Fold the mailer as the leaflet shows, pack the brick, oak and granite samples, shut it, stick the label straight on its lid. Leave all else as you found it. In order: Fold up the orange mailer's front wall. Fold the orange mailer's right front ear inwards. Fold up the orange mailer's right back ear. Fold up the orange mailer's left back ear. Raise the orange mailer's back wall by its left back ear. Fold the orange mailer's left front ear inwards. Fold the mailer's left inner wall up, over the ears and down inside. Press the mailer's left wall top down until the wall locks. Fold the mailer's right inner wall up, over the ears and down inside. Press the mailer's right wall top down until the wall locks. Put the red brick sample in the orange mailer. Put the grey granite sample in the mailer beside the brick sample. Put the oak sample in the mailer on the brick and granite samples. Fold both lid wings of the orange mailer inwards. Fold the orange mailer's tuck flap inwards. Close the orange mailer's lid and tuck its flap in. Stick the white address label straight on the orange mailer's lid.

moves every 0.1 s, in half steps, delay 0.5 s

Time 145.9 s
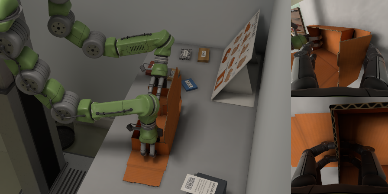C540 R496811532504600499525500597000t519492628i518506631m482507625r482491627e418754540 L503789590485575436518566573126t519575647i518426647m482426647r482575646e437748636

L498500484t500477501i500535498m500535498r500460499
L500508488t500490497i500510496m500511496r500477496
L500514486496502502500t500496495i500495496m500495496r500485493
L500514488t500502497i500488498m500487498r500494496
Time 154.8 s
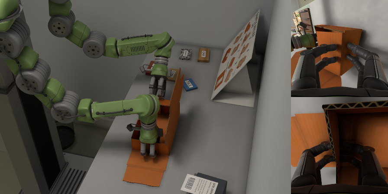C540 R496811532503600499525500597000t519491629i518506630m482506625r482490628e418754540 L503789587484570431517571568026t518529645i518488632m482487632r482531648e437748636

L498526488538500492500
L498530488538500492500t500498503r500495500
L498534488536500492500i500500501m500500501r500497500
L500540492536500492500t500496499i500498503
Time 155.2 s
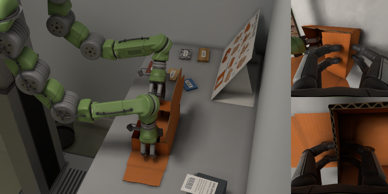C540 R496811532504600499525500597000t519492628i518506630m482506625r482490628e418754540 L502792583489586451521551584025t518537636i518496629m482496630r482543647e436747631

L500542494536500492500i500497504m500498503
L500538498528500494500
L502530502518500496500i500501501e500510490
L502526504t500495500m500501501r500496500e498512496
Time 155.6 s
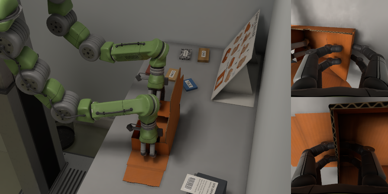C540 R496811532504600499525500597000t519492628i518506630m482506625r482490628e418754540 L502795583494596472523528593023t518537640i518499626m482498627r482539646e436747628

L504518506t500493498i500507498m500505500r500490494e498508502
L504514510t500491494m500507499r500489494e496504504
L504512512t500492493i500508497m500507497r500491494e496504506
L504510510t500492494i500508496m500508496e498504504
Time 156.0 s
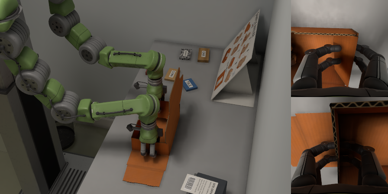C540 R496811532503600499524500597000t519492628i518506630m482506625r482490628e418754540 L502801582500600496524504597025t518537640i518496629m482497628r482538646e437747623

Li500509496m500509496r500492498e498502502
Lt500493497i500510495m500509495r500491498
Lt500492497m500510495r500490498
Lt500491497i500510494m500510494r500489498
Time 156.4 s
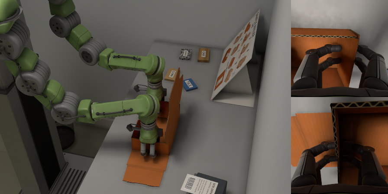C540 R496811532504600499524500597000t519492628i518506630m482506625r482490628e419755540 L502804583500600499524501597019t518532637i518498629m482498630r482533642e437748623

L504508512502500496500t500491496i500511493m500511493r500488497
L504510514500500492500t500490496i500512493m500512493r500487497
L504514516498500484500t500490496i500513492m500513491r500487497
L504518516496500476500t500491497r500489498
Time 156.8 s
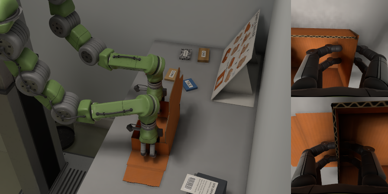C540 R496811532504600499524500597000t519492628i518506630m482506625r482490628e418755540 L502804583500600499524501597017t518532635i518498629m482499630r482532641e437748623

L504522516496500472500t500494498i500511494m500512491r500493498
L504524516494500470500t500496499i500509496m500510492r500495499
L502528516494500472500t500498501m500508494r500493497
L502528516496500476500i500508498r500495498
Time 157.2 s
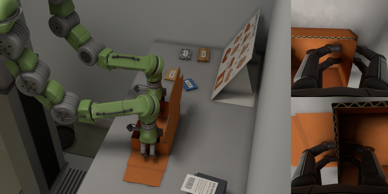C540 R496811532504600499524500597000t519492628i518506630m482506625r482490628e418755540 L502804584503600498524501597016t518530634i518498629m482499630r482531641e435749624

L502526516498500484500t500499501m500506496r500496498
L504524518i500507498
Lm500506497r500497499
L504520518502500500500
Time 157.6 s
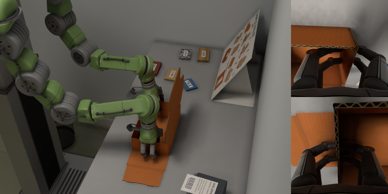C540 R496811532504600499524500597000t519492628i518506630m482506625r482490628e419755540 L503805584525596493524501597012t518528633i518500627m482501628r482528641e423755631

Lr500498500
hold
R488538502t499514491i500477482m500479489r500524485
R488530502t500505497i500491495m500491497r500510496 Li500507497
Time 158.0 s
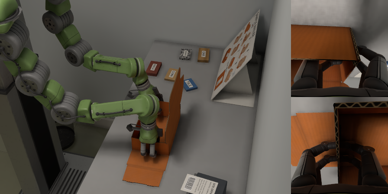C540 R496811532504600499524500597000t519492628i518506630m482506625r482490628e419755540 L504806585535593491524500597013t518528634i518499628m482500627r482527640e419756633

R488524502t500499500i500500501m500499500r500501500
R490512502t500498501i500501501m500500499r500499500
R492498500t500498501i500502501m500501499r500498501 L500510510i500504498m500505498
R496466502t500497500i500503500m500502499r500497500 Li500502499m500503499
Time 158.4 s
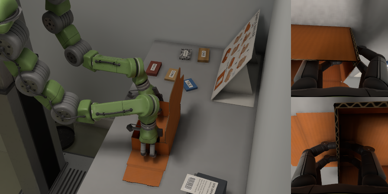C540 R496811532504600499524500597000t519492628i518506630m482506625r482490628e419755540 L504806585536593491523500597013t518528634i518499628m482500628r482527640e419756633

R500436504t499502500i500494497m500500502r500503499 Li500502500
R500416508t499511495i500482488m500488496r500515492
R504408512t499518489i500474479m500478487r500525483
R514420530502500500500t500519486i500472475m500476481r500525480 Lr500496499
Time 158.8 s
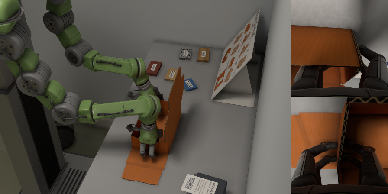C540 R495812532500600500525500597001t519490629i518507631m482507626r482490628e418755540 L505808586535593492523500597011t518529634i518503627m482502627r482528640e418756633

R528436550504500500500m500475479 Lm500501500
R537460570506498498500 Lm500502499
R541480586510498496500r500525481
R543492596514498496500t500519484i500471472r500525482 Lt500499500i500504497r500494499
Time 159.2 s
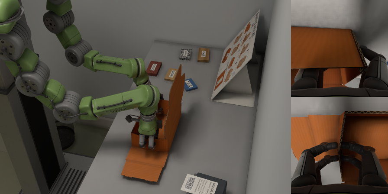C540 R495798533501600500525500597000t518491629i518506630m482507628r482492628e420754540 L504808586535593492524500597011t518529634i518502627m482503627r482528640e418756634

R543496604514498498500
R543498612514498498500
R543500618516500496500t502528482r500526480
R541504592510502494500t502520488i500479479m500478482r500523483 Lt500497497i500503499m500501500r500489496
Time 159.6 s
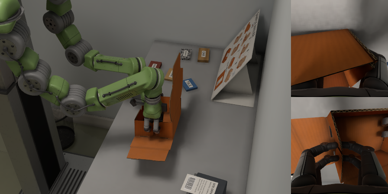C540 R502787543503600501525499597001t518489630i518506632m482508629r482491628e426749543 L505808588534594491523501597012t518529634i518502628m482505626r482532641e418756634

R533508580508502494500t502519487i500477478 Lt500497497i500503499m500502499r500495496
R520512556t501501502i500503502m500500503r500501504 Lm500503499r500498498
R506508526504500496500t500502502r500502504 Li500503500
R498504506m500499502 Lr500498499
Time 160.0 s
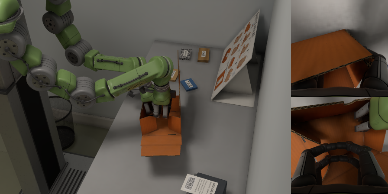C540 R511785563504600508523492597000t517491628i518500628m482504627r482494627e434744549 L504809587533594490522502597009t518529634i518504626m482506626r482533641e418756634

Rt499502499i500497499m500497498r500502499 Li500503499
Rt500509493i500486491m500485490r500513490 Lr500497499
Rt500505496i500492495m500491494r500507495 Lm500502498
R498502502t500502499i500497499m500495498r500503499 L496498500
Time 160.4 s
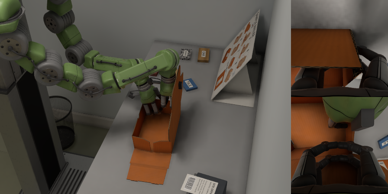C540 R518787578506599512523487596000t519491630i518503630m482506630r482494629e440740555 L504809587535593492523500597007t518528633i518505625m482506626r482529638e418756634

R498506506t500501499i500498499m500497498r500502499 L494494500
R498506506m500497498
Ri500498498 Li500503498
Rm500497498
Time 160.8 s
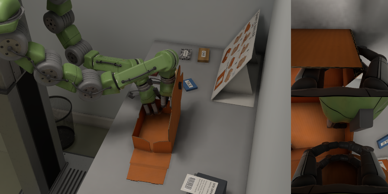C540 R518788578507599513523486596000t519493630i518504630m482505630r482495630e439740555 L504809587535593492524500597007t518529633i518506626m482507626r482530638e418756634

hold
Rt500501499
Lm500503498
Rm500497498r500502499 L496498500
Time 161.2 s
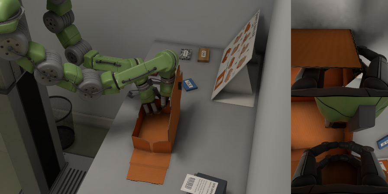C540 R518789579507599513523486596000t519492631i518504631m482506631r482494630e439740555 L504808587535593492524500597007t518529633i518506626m482507625r482530638e417756634

R496498498 L494496502i500503497
L494496502t500498500
Rr500502498 L496496500
Rm500498498 Lm500503497
Lr500498500
hold
R506506508500498500500r500502499 Li500503497
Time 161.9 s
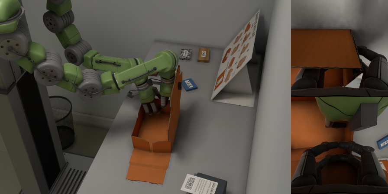C540 R518789579507599513523486596000t519491631i518504630m482506631r482493630e439741555 L503808587535593492524500597006t518529633i518506625m482507625r482530638e417756634

R520518524
R522524526500498500500 Lr500497499
R510524514
R500524502
R496526496
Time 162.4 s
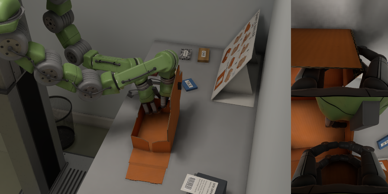C540 R518789579507599513523486596000t519491631i518504630m482506630r482493630e439741555 L503808587535593492524500597007t518529633i518507625m482507625r482530639e417756634

R496536494 Lr500496499
R498542494i500499501
R498548494i500500502
R496554492
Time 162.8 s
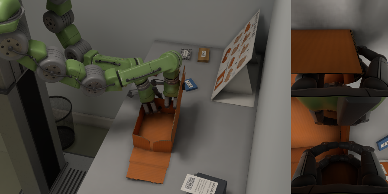C540 R522793583506599513522486597000t519491631i518504629m482506630r482493630e443737558 L503808587535593492524500597007t518529633i518506625m482508625r482530639e417756634

R496556492
R496560492
R496560492t500501500m500499501r500501499
Lm500501499
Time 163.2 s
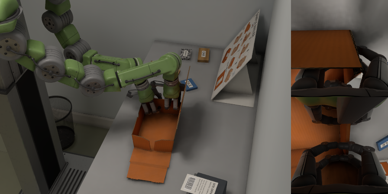C540 R522795583507599515521484596000t519491630i518503626m482506629r482493630e443737557 L503808587535593492524500597007t518529633i518507625m482508624r482531639e417756634

L506502498i500504497
Rr500502499
R496544490
R496524490
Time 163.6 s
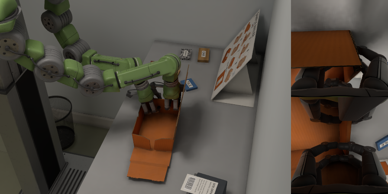C540 R522795584509598516520482596000t519491630i518503625m482506628r482493630e443737557 L502807587535593492524500597007t518529634i518507625m482508624r482531639e417756634

R498502492
R498482496t500502499 Lt500497498
R496474500i500499502
hold
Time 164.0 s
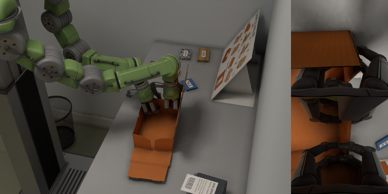C540 R522795584509598517520482596000t519491630i518503624m482505627r482492629e443737557 L502807587535593492523500597007t518529634i518507625m482508624r482531639e417756634

Rm500498499
Ri500499500
hold
R500490498t500500499i500502501m500501500r500499500 Lt500499500i500501499m500501500r500498500
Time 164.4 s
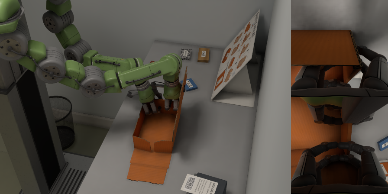C540 R522794582506599514522485597000t519491631i518504628m482506629r482493630e442738557 L504808587535593492523500597007t518530633i518507624m482508624r482531639e417756634

R500476498t500490501i500514503m500512502r500489502 Lt500500501i500500501m500500499r500500501
R490466478t500481501i500525502m500523501r500478501 Lt500501501i500499500m500499500r500501502
R472466446502500500500t500480501i500525501m500524501r500478501 Lt500501503i500498500m500498500r500502503
R463474420m500516500 L496486500t500501503i500497500m500497500r500502504
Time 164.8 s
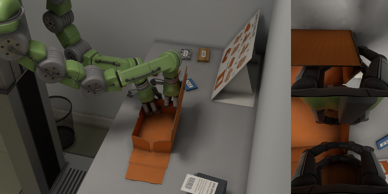C540 R521792583507599513522486597000t519491631i518503629m482506629r482493630e442738557 L503808587535593492524500597007t518530633i518507624m482508624r482530639e417756634

R457486406502500502500m500507500 L492466500t500502504i500496500m500496500r500503505
R455494400504500504500t500499500i500502500 L490442500t500510510i500484503m500483503r500511505
R455496400t500501499r500500499 L488420500500500502500t500511509i500476504m500476505r500512503
R455496400502500502500 L494422488502500512500i500473505m500473505
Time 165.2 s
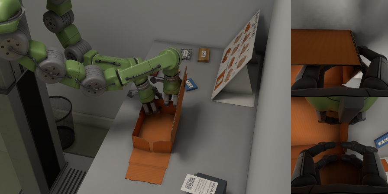C540 R521788581507599513522486597018t519481632i518515631m482516631r482483631e442738556 L503808587535593492524500597008t518531634i518507625m482507624r482531640e417756634

R455496402502500502500t500499500i500499500m500499500r500500499 L504440468506500524500t500502501i500475506m500475506r500504500
R455496400502498504500t500499501r500501500 L514466454508500530500t501498498i500481507m500481507r500500499
R457498398502498504500t500505499i500490497m500490497r500509498 L520484448508500534500t501497496r500498499
R459504400502500502500t500502500i500497500m500497500r500502501 L518508450508498534500t500497495r500497498
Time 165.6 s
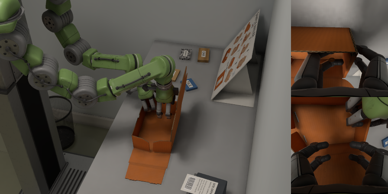C540 R513784562506599515522484596047t519468632i518531631m482531631r482468631e435744547 L502801587535593492524500597018t518535640i518501625m482501625r482537645e416755634

R461514402t500503498i500494498m500494498r500505499 L516532456506498530500t500498495r500496496
R465528404500500502500t500501500i500503501m500502501r500498501 L510560470504500520500t500497495i500499500m500499500r500496495
R471542410 L504580488t500497495r500496494
R475554414i500503501 L498582498r500497494
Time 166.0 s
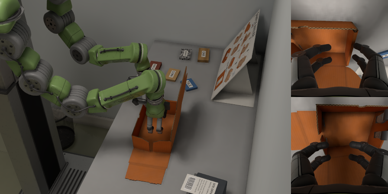C540 R503783541506598517522482596046t519468631i518530631m482531631r482469630e428747538 L502788582522597495523500597056t518542645i518470633m482470633r482545646e427749627

R477558416 L498566502r500497495
R483562432 L498544502498500498500t500501501
R488566456 L498530504t500500501
R494558478 L500520502t500499500
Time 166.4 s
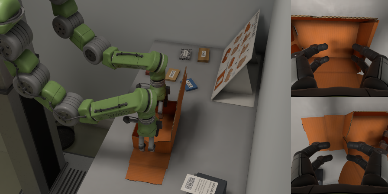C540 R495786520505598519522480596037t519472630i518525629m482525629r482474630e422749531 L506795573500600500523500597057t518538639i518465636m482465636r482540642e442742617

R496540496 L498520502
R500522502 L498524502
L498526502
hold
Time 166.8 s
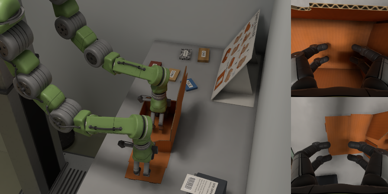C540 R491799502504598519522480596039t519472631i518527630m482527630r482472631e420750525 L505810572499600500523500597056t518536636i518465636m482465636r482536636e442746616

Lm500499501r500500501
Li500499502
Lt500498502
hold
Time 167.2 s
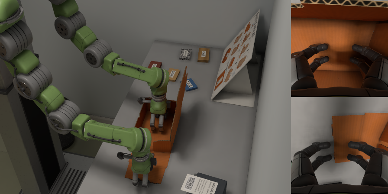C540 R490808499504598519522481596039t519472631i518528630m482527630r482472631e420751524 L506811572501600500523500597056t519537635i518465635m482465635r482536635e443746616

hold
Lt500497503m500499502
R506502500 Lr500500502
Li500499503
R506502502 Lm500498502
Lt499497502i500499502r500501501
hold
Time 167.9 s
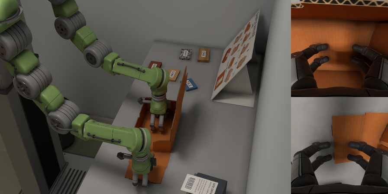C540 R490808500504598518522481596039t519472631i518528630m482527630r482472631e420752524 L506811572501600500523500597056t519537635i518465635m482465635r482536635e443746616

hold
R498508502 Li500498502m500498501
R492518504500502502500
R492520506500504502500
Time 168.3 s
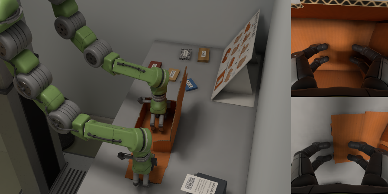C540 R490808500504598519522481596039t519472631i518528630m482527630r482472631e420751524 L506811572501600500523500597056t519536636i518464636m482465636r482535636e443746616

R498516506
R504508508 Lr500502501
R506504512
R506504512
L496528502t500498503
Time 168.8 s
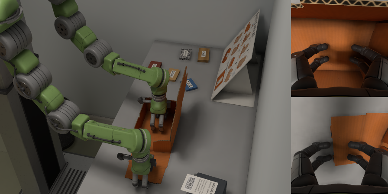C540 R489810500504598518523481595039t519472631i518527630m482527630r482472631e419752524 L506811572500600500523500597055t518535635i518464636m482465636r482535636e443746616

R502502504
R502500504t499501500r500501500
R504498504 Li500498501
R504494504r500501500 Lt500499502m500497500
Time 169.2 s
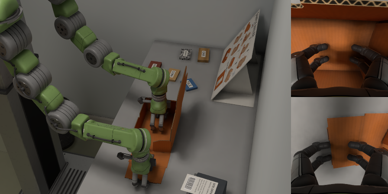C540 R489811502504598518524482595039t519472631i518528630m482527630r482472630e419753525 L506811572500600500523500597055t518535635i518464636m482465636r482535636e443746616

R504490506 Lr500502500
R504486508t500503499r500502500 L496528502
R506482512
R506478516t501500500i500498500m500498500r500503499 Lm500498501
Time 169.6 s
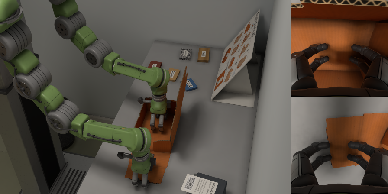C540 R489811503504598518524482595041t518471631i518528630m482527630r482471631e418753526 L506811572500600500523500597055t518535636i518464636m482465636r482535636e443746616

R506474522t501503499i500495499m500495499r500507498
R508472528t500505498i500492497m500492497r500511496
R510470534t500506498i500494498m500494498r500511496 Li500497502
R510470540t500505499i500499500m500499500r500509497
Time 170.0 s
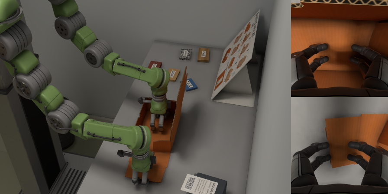C540 R489809503504598518524482595042t518469632i518528630m482527630r482470631e418753526 L506811572500600501523499597055t518535635i518464635m482464635r482536635e443746616

R512474548 Lt500498502
R514480554
R514490556t500505500r500509499
R514498554r500506500 Lr500501501
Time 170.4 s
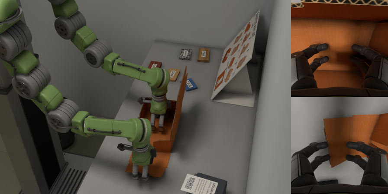C540 R490802505505598517524482595039t518467631i518522629m482522629r482468631e419752527 L506811572500600501523499597055t518536635i518465635m482464635r482536635e443746616

R504508548512498498500i500502500m500502500r500502501
R492518544520498496500m500503500r500499502 Li500497502m500499501r500501501
R482530542524500496500i500503501m500503501
R480536542522500496500t500499502i500503502m500503502r500495504 Lt500499502
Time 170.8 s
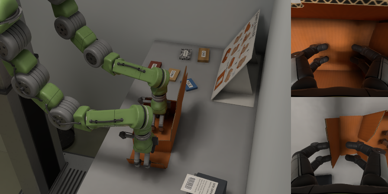C540 R492795514505598517524483596034t518471629i518522629m482522629r482473628e420751529 L506811572500600500523500597055t518536635i518465635m482464635r482536635e443746616

R490536536514500496500t500498501i500504501m500504501r500495502
R500540528
R504540520t500498501i500503500m500502500r500496501
R504538512 Li500497503
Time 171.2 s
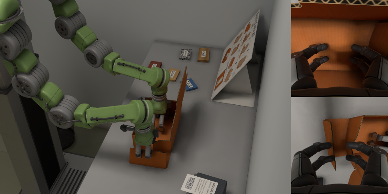C540 R492797525506596527523472593034t518474630i518524629m482524629r482476629e417754532 L506811572500600500523500597055t518535635i518464635m482463635r482536635e443746616

R504528506 Lm500500502
R504520502
Rr500499501 Lm500500501
Rt500499500 Lt500499501i500497502
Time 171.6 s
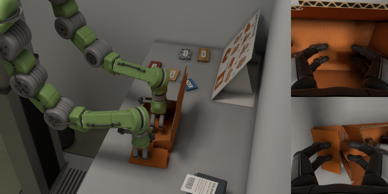C540 R490803531508594533522466591039t518473630i518527630m482528631r482472630e414756533 L506811572501600500523500597055t518535635i518464635m482463635r482536635e443746616

R502494496i500500501
R500478492r500499502
R498464484 Lr500500501
R496456476498500502500t500502500i500498500m500498500r500501501
